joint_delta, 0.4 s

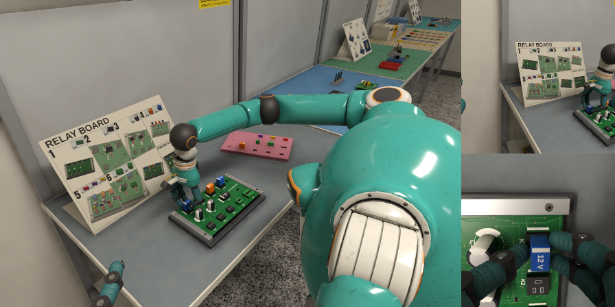R joints 87 20 -66 77 75 -92 80, 484 45 60, 6 0 -100, 99 -15 6, 16, tips 0 -16 145, 12 18 146, -12 16 147. L joints 7 46 63 107 -65 86 -123, 349 479 326, 76 -64 -7, -64 -77 5, 126, tips 0 75 145, 12 -74 147, -12 -74 147. Torso joints 480. Base. Camera 61 555 664, 40 -74 -55, -88 -47 -1

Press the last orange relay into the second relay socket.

R521521523515526468477506t500495500i500502500m500504500 L500500499500499500500500 B500500500
